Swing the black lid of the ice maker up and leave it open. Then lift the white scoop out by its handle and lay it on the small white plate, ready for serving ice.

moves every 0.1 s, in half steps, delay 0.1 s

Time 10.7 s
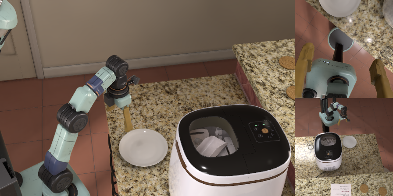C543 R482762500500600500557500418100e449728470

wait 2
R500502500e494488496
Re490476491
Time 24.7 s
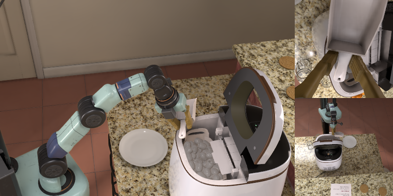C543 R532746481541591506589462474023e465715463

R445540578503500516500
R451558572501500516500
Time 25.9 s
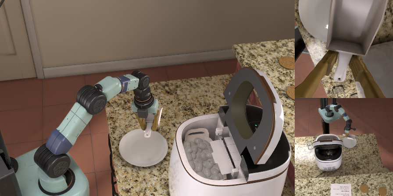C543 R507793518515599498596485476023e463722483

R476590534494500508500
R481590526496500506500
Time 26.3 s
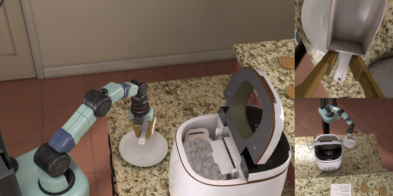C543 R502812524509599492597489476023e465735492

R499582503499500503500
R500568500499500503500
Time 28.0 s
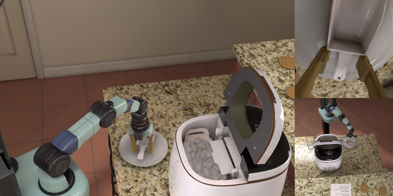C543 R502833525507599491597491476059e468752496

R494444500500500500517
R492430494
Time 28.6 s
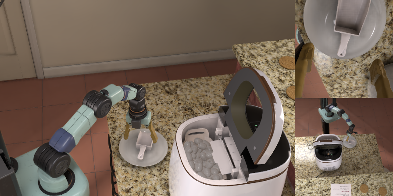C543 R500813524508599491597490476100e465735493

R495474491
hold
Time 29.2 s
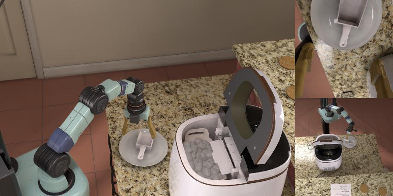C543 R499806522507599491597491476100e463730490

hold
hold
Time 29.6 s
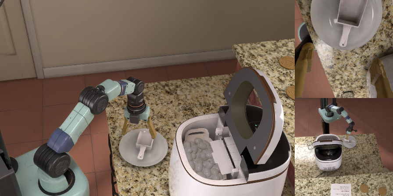C543 R498806521507599491597491476100e463730490

hold
hold
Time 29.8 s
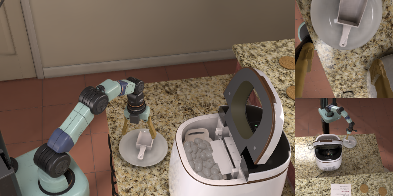C543 R499806522507599491597491476100e463730490

done
